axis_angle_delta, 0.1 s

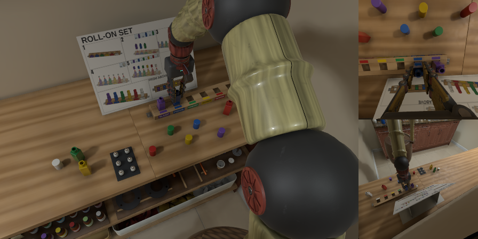R 606 346 79, -1 1 -100, -68 73 1, 25. Base. Camera 11 172 796, 55 14 -82, 33 -94 6

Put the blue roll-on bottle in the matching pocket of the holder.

position: 0.0 0.0 -1.1; gripper: 1.5
base: 0.0 0.0 0.0
